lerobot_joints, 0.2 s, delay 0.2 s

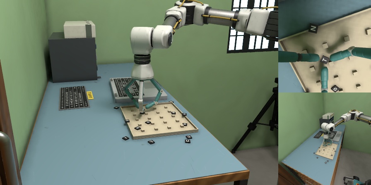R joints 106 45 -108 108 94 -78 -72, 595 -196 -1, 0 0 -100, -68 73 0, 24, tips 0 -18 167, 16 9 167, -16 9 168. Torso joints 282. Base. Camera 796 733 415, -19 -93 -33, -98 20 0
{"j1.pos": 106.5, "j2.pos": 44.5, "j3.pos": -108.5, "j4.pos": 107.7, "j5.pos": 94.4, "j6.pos": -77.7, "j7.pos": -71.6, "grip.pos": 14, "thumb_x.pos": 0.0, "thumb_y.pos": -18.4, "thumb_z.pos": 167.4, "index_x.pos": 16.1, "index_y.pos": 9.4, "index_z.pos": 167.4, "middle_x.pos": -15.8, "middle_y.pos": 8.9, "middle_z.pos": 167.6, "t1.pos": 282.4, "forward.pos": 0.0, "left.pos": 0.0, "turn_left.pos": 0.0}

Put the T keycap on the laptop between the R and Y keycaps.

{"j1.pos": 105.0, "j2.pos": 44.1, "j3.pos": -108.8, "j4.pos": 107.3, "j5.pos": 93.0, "j6.pos": -76.6, "j7.pos": -74.3, "grip.pos": 13, "thumb_x.pos": 0.0, "thumb_y.pos": -18.2, "thumb_z.pos": 167.3, "index_x.pos": 15.4, "index_y.pos": 9.3, "index_z.pos": 167.3, "middle_x.pos": -15.7, "middle_y.pos": 9.1, "middle_z.pos": 167.6, "t1.pos": 282.4, "forward.pos": 0.0, "left.pos": 0.0, "turn_left.pos": 0.0}
